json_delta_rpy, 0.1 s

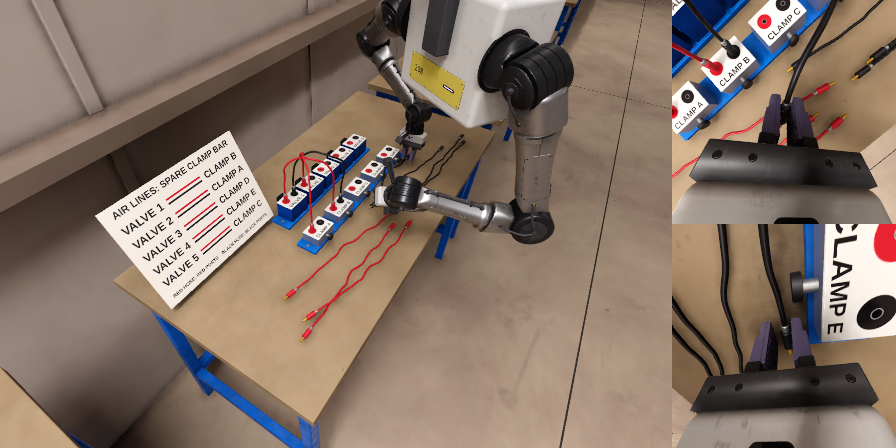R -85 -259 19, 16 10 -98, 55 -83 0, 20. L 209 10 117, -7 -68 -73, -93 30 -20, 12. Base. Camera 716 713 885, -31 -63 -71, -90 44 1

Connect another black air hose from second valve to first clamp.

{"right": {"position": {"x": 1.0, "y": 0.2, "z": -1.4}, "rotation": {"roll": -1.7, "pitch": 2.8, "yaw": -0.3}}, "left": {"grip": 0.00}}
